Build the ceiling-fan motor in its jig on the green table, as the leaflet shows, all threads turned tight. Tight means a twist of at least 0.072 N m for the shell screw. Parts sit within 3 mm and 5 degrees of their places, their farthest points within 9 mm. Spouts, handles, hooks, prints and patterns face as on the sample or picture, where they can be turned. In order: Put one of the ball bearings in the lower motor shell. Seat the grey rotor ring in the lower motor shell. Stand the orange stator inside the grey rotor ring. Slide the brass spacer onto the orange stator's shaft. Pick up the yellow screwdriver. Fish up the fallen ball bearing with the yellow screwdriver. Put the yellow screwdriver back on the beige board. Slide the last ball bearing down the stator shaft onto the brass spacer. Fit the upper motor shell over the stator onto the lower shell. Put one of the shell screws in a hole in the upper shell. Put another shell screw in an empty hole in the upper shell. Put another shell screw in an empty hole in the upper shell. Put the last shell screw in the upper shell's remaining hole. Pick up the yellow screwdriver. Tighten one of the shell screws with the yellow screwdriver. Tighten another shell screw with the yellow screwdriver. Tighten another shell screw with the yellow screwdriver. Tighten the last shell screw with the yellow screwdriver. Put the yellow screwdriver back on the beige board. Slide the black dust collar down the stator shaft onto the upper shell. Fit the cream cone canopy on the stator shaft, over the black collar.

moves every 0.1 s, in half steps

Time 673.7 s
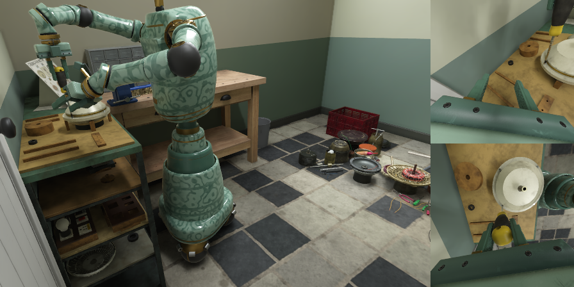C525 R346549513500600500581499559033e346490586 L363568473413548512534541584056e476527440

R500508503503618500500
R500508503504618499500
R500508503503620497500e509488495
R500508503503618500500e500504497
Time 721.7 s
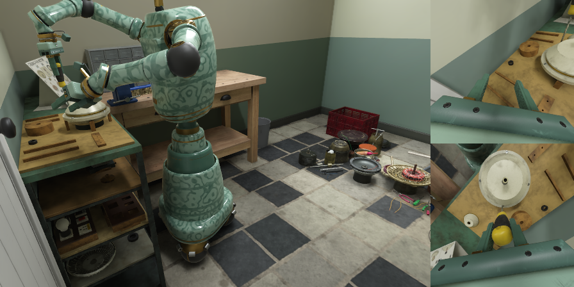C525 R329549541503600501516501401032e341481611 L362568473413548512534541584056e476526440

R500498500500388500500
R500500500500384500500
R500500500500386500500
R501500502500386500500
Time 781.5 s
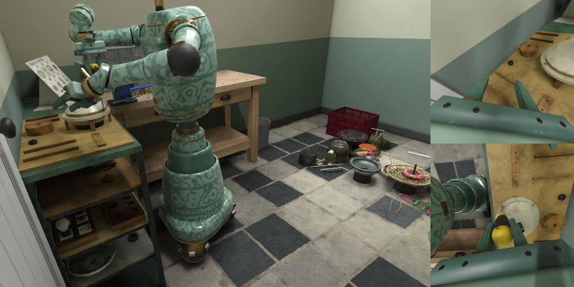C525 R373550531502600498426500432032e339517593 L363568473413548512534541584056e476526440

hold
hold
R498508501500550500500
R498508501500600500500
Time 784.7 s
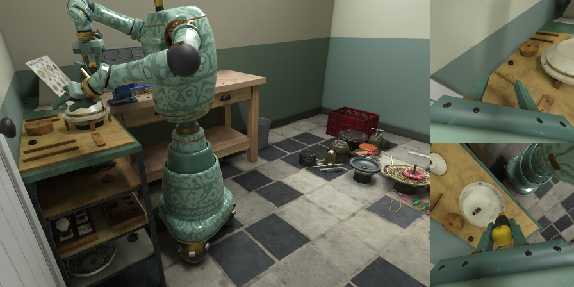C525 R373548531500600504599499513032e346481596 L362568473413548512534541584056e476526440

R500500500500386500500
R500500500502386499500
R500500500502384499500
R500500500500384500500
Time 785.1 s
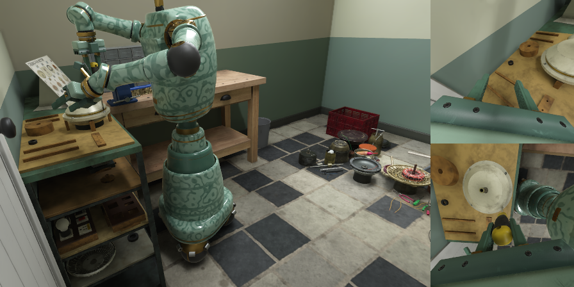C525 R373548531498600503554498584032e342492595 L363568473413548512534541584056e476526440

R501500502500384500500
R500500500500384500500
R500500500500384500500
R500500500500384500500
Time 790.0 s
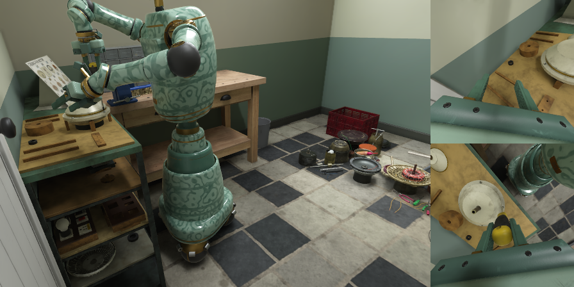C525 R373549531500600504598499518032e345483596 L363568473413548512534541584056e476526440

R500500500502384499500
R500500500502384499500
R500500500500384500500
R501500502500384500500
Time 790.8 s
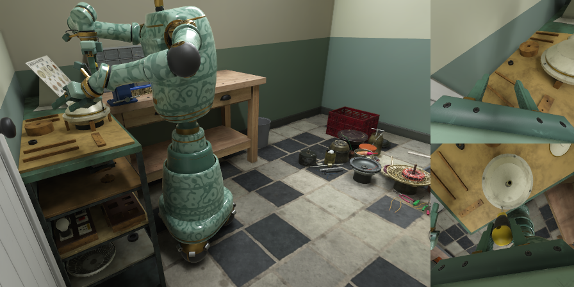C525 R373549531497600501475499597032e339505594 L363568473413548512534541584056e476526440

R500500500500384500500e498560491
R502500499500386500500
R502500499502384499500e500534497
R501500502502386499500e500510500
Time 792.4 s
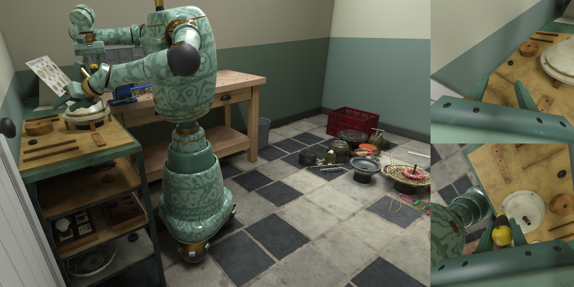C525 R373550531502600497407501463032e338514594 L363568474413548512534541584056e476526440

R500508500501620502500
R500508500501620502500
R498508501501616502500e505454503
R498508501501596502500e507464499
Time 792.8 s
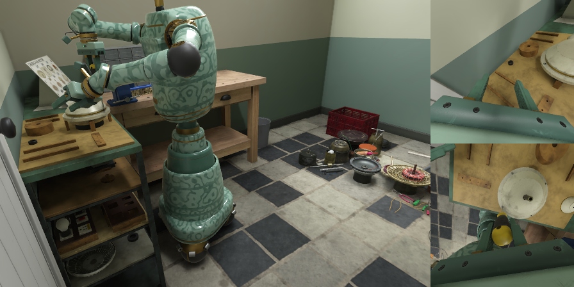C525 R373550531499600497412500547032e339502596 L363568474413548512534541584056e476526440

R497508500501578502500
R498508501501568502500
R497508503500566503500
R497508503501564504500
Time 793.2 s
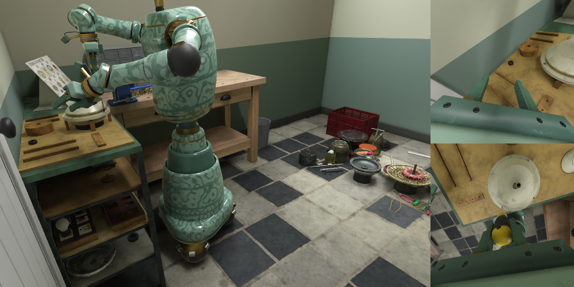C525 R373550531498600499457500590032e340494596 L363568473413548512534542584056e476526440

R496508501503566503500
R498508501503566503500
R497508503503564503500
R497508503503548503500
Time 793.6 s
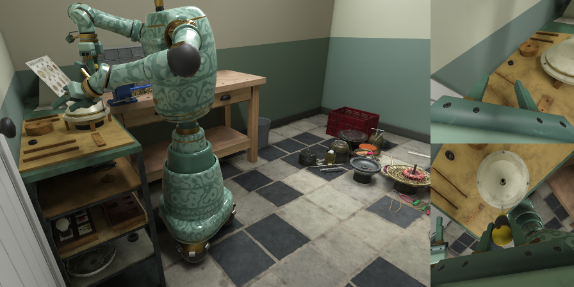C525 R373550531498600501502499600032e342488596 L363568473413548512534541584056e476527440

R500498500500494500500
hold
hold
hold
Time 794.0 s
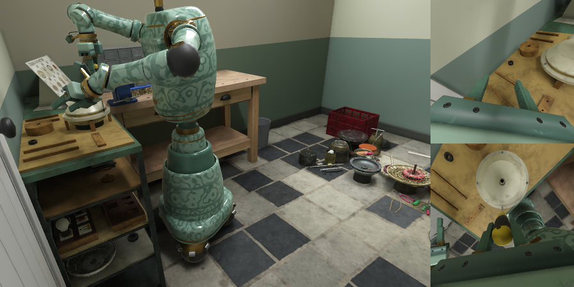C525 R373550531498600501499499600032e342488596 L362568473413548512534541584056e476527440

hold
R501494502
R500488500
R496480495499500498500
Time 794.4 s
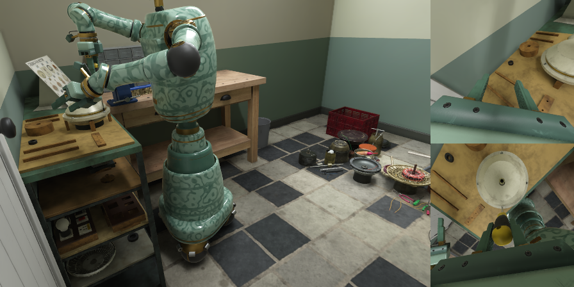C525 R373549531498600501500499600032e343488596 L362568473413548512534541584056e476526440

R491474487496500498500
R478478472489504494500
R466488455482508486500
R457502442477512480500
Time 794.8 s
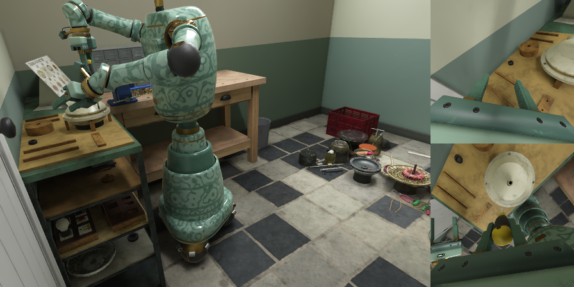C525 R368545525504600493503506600032e341490597 L363568473413548512534541584056e476526440

R452512433470516475500 L500500503
R449520430466516474500 L498496510
R449526430465516475500 L497490521
R453530435466516476500 L495484534
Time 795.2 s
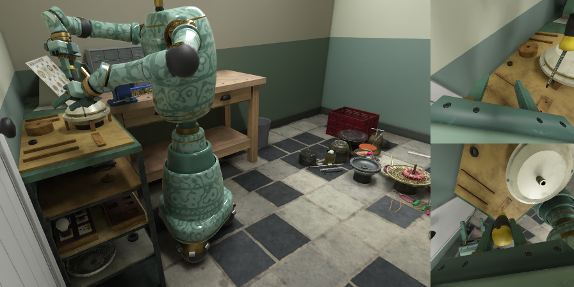C525 R358549509521593470517527595032e337505598 L362567475413548512534541584056e475527440

R459534441469516477500 L492480549
R465536454476512481500 L490476559
R474532467482510486500 L487474562
R487524479489506494500 L484480554
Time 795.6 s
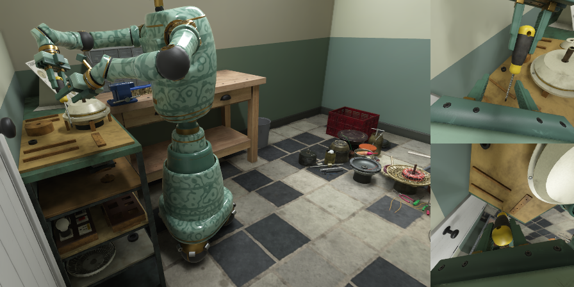C525 R351555499529583453529539587032e337519598 L360563485413548512534541584056e467528440

R495516488495502497500 L479490545
R499508496 L471500533
L463510522
L465516512
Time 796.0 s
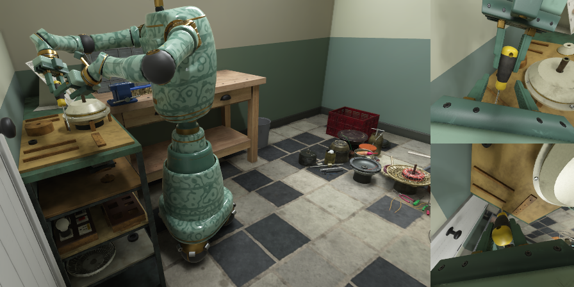C525 R349559497530581450532541585032e337522597 L353562494413548511534542584056e456531442

L471516507
L481510503
L489504502
hold
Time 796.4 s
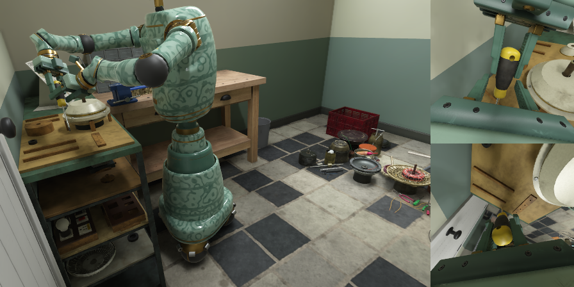C525 R350559497530581450532541585032e337522597 L348565495413548512534541584056e452533443

hold
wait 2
L500500500500500500460
L500500500500500500460
L501500502500500500460
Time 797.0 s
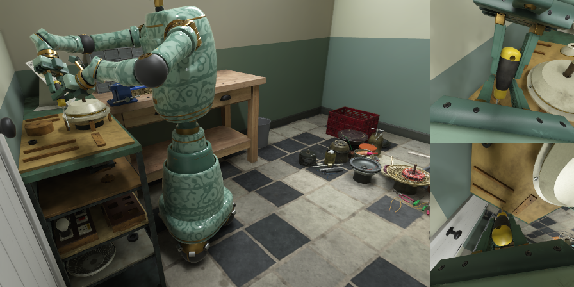C525 R349559497530581450532541585032e337522597 L348565495413548512534541584033e452533443

L500498500500500500490
L500498500500500500490
L500498500500500500490
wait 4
R501498502500500500518
hold
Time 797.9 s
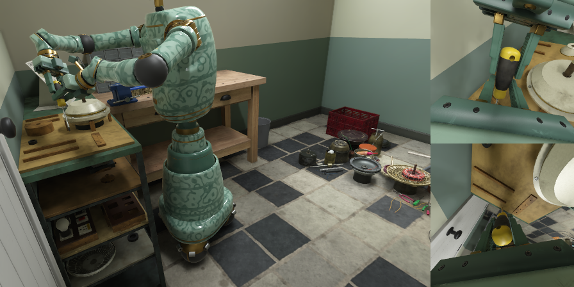C525 R349559497530581450532541585049e337522597 L348565495413548512534541584030e452533443

hold
R501500502
R500496503
R498490507
R493476514
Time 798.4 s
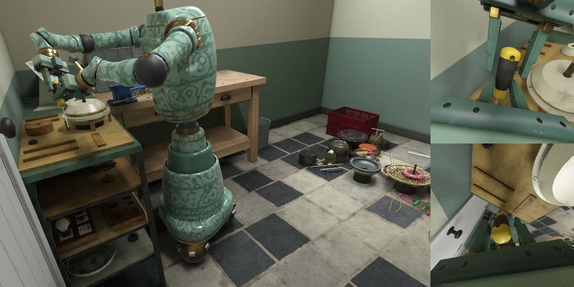C525 R349557498530581450532541585050e337521598 L348565495413548512534541584030e452533443

R489464523
R484462527500498503500e492472521 L506500500500498500500
R479470524500496506500 L511502501503494500500
R472490514501490513500 L517506501509484498500
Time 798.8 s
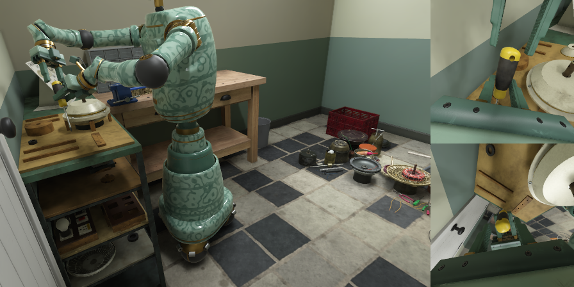C525 R345550503529582450529542586050e335517602 L349565495413548510531540586030e452534443

R466520503503484524500 L524510500516472494500
R465544493505476536500 L528514499522462492500
R465558488504470544500 L531514499528452489500
R464564486504466550500 L531516499532444488500
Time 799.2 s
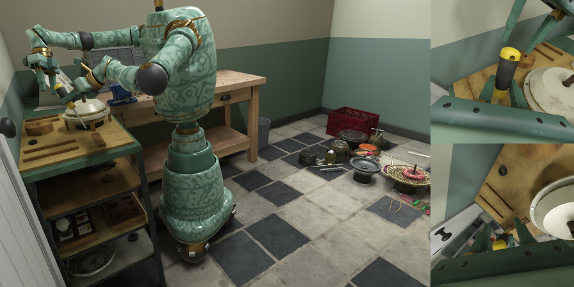C525 R338559502517588456504544589050e336519598 L355568495415552495509524597030e451540445

R464566486504466553500 L533516501532442488500
R463564485504466553500 L534516502532442488500
R464562483504466553500 L535516504532444488500
R464562483504466553500 L537518505532444488500
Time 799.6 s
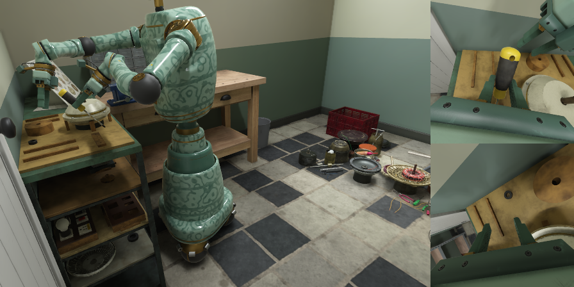C525 R329575498490591459460534585050e338524593 L363572495429565473464499593030e443548451

R466562485504466553500e509526489 L538520507532442488500
R466562485504466553500 L541520507532442488500
R467560484502466551500 L541520507531442486500
R473558484501470544500 L541522507531444486500e466478506
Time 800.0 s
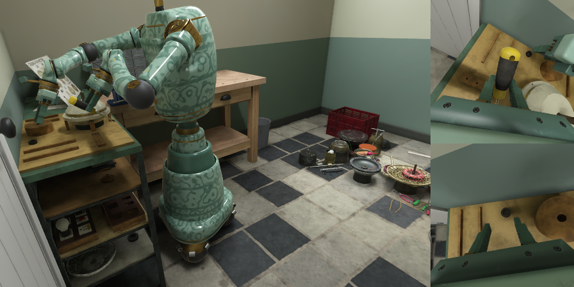C525 R321588494468584455431512572050e341531591 L371576496449578463428484567030e437553457

R477552486502476536500 L541522507532444488500e464438486
R484542490501484526500 L543522507533442487500e471434483
R492528494501492513500 L545524509533442487500e484452488
R496514498498496504500 L543524510533442487500e496470490
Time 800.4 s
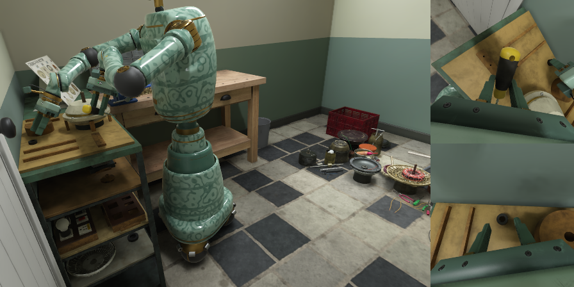C525 R318596492460578452423500564050e343536589 L380582498471590467406479526030e431542454

R500504500498498501500 L543524510533442487500e508484491
R500502500 L542524511533442487500e515494490
L539526511532444488500e523504490
L538530510530446489500e532514488
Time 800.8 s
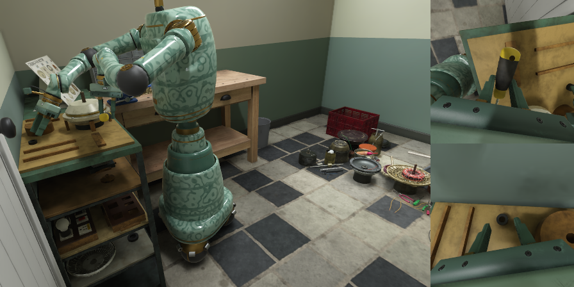C525 R318597492460578452423500564050e343537589 L389588500491598482403487479030e435541452

L536532511530448489500e539520490
R501498502 L532538512526456490500
L525544510520466493500
L518548505513478497500
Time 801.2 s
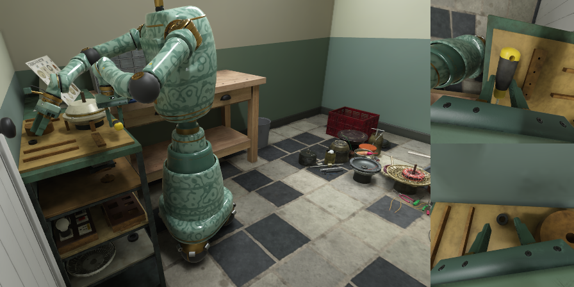C525 R318597492460578452423500564050e343537589 L395597502501600498414500450030e443547450

L510544502
L504536502
L501526502500500500500
L500516500
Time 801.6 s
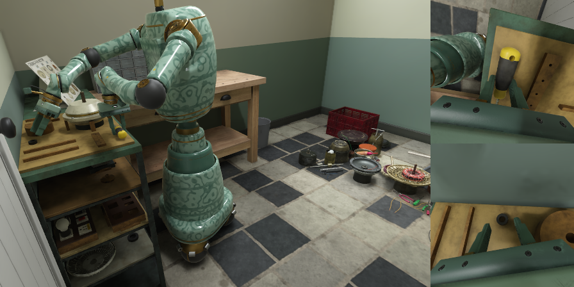C525 R318597492460578452423500564050e343537589 L396604502501600499415500448030e447552452

L501508502
L501502502
hold
hold
R495510494500500500496 L500500500500500500524
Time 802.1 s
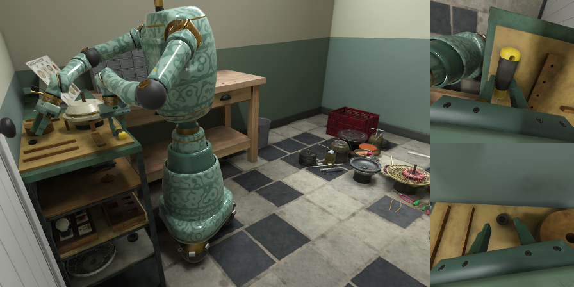C525 R318597492460578452423500564050e343537589 L396605502501600499415500448030e447553452

R488522486 L500498500
R488526484 L500488500
R490522485 L501476502
R491516489 L501460502
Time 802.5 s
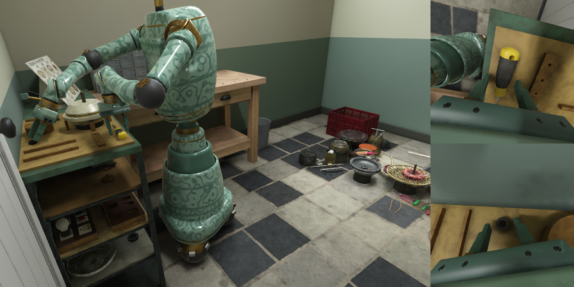C525 R315602489460578452423500564046e346539585 L396603502501600499415500448054e446551451

R492510494 L500446500
R497504497 L500440500e487466488
L503440500
L503454500
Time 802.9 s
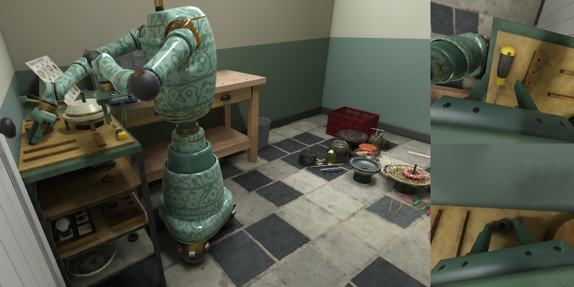C525 R314604488460578452423500564046e348540583 L396591502501600499415500448054e443544449

L501468502
L500484500
hold
hold
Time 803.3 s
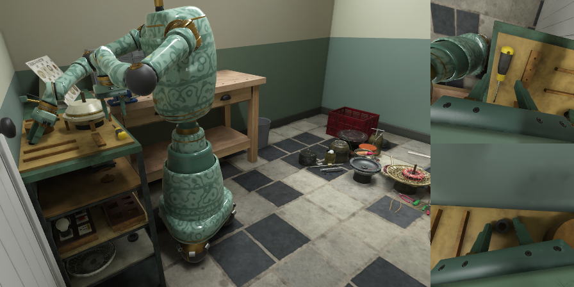C525 R314603488460578452423500564046e348540583 L396586502501600499415500448054e442540448

hold
R500498500500502500460
R499498498500500500460
R500498497500500500463
hold
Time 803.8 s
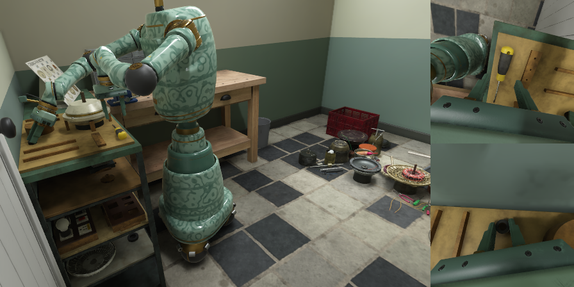C525 R314603488460578452423500564028e348540583 L396586502501600499415500448054e442540448

hold
hold
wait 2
R507488508
R513476515
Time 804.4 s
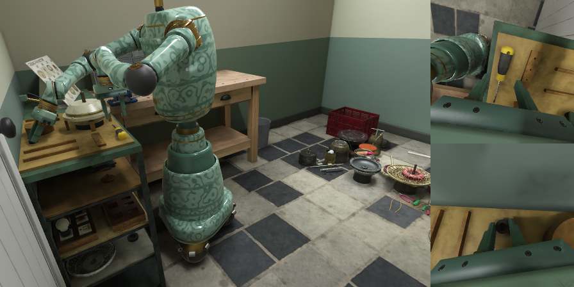C525 R315602488460578452423500564028e347540584 L396586502501600499415500448054e442540448

R521460530
R531446542
R539436551
R546432555
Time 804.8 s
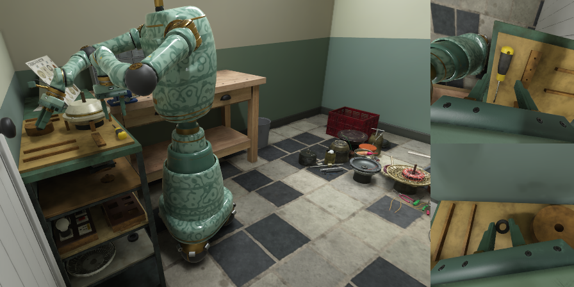C525 R322590498460578452423500564028e340535594 L396586502501600499415500448054e442540448

R547430560
R547434560
R548436561e480454547
R550436563
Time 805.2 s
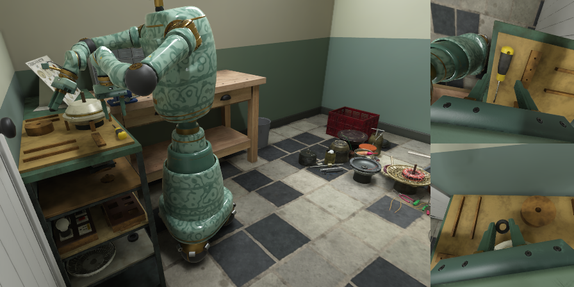C525 R332575511460578452423500564028e335526606 L396586502501600499415500448054e442540448

R551438564
R551442564
R552450566
R552460566
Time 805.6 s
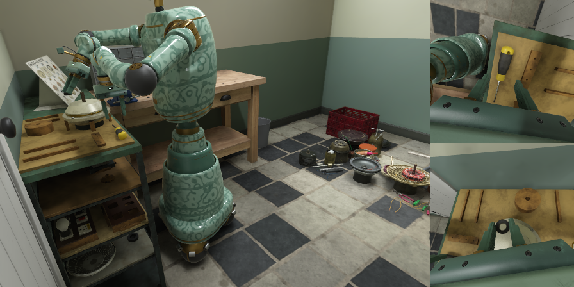C525 R343564525460578452423500564028e333517616 L396586502501600499415500448054e442540448

R549476559
R539492548
R526504533
R514508519
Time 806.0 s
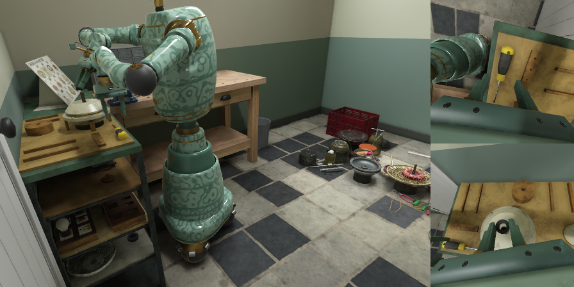C525 R350562535460578452423500564028e332514621 L396586502501600499415500448054e442540448

R507506508
hold
hold
hold
R500504500
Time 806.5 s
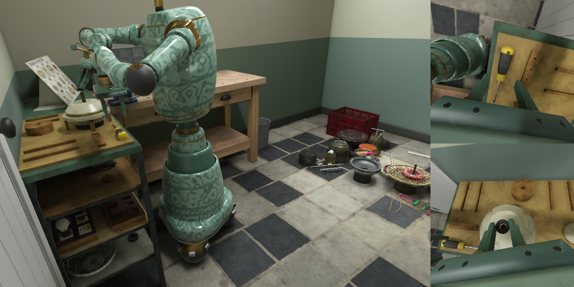C525 R351563535460578453423500564028e332514621 L396586502501600499415500448054e442540448

R502508499
R502508499
R500508500
R501508502
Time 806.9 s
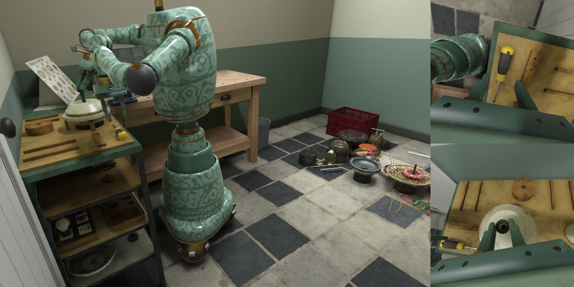C525 R351565535460578453423500564028e332516621 L396586502501600499415500448054e442540448

R501506502
hold
hold
R500508500
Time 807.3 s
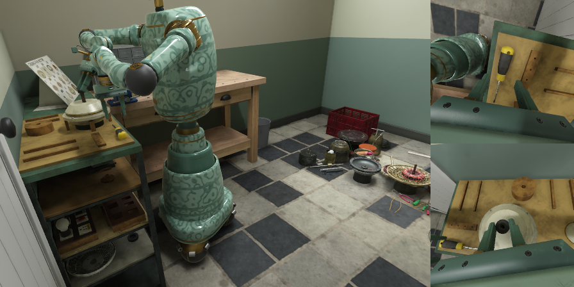C525 R351565535460578453423500564028e332516621 L396586502501600499415500448054e442540448

R500516500
R500526500
R500534500
R500538500
